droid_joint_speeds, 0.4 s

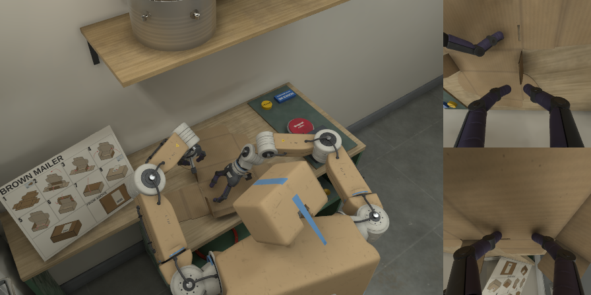R joints 103 7 -97 83 -48 11 -2, 447 74 18, 7 60 -80, -99 11 0, 52, tips 0 -35 146, 0 33 146. L joints 125 13 -112 75 -63 20 67, 553 122 100, 33 -20 -92, 4 98 -20, 20, tips 0 19 146, 0 -18 146. Torso joints 329. Base. Camera -386 334 1269, 62 -22 -75, -32 -95 0

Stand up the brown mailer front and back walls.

[0.00, 0.00, 0.00, 0.00, 0.00, 0.00, 0.00, 0.40, 0.000, 0.000, 0.000, 0.000, 0.003, 0.000, -0.20, -0.02, -0.04, -0.07, 0.12, -0.14, -0.05, 0.93, 0.000, -0.016, 0.001, 0.000, 0.018, 0.000, 0.000, 0.000, 0.000, 0.000]
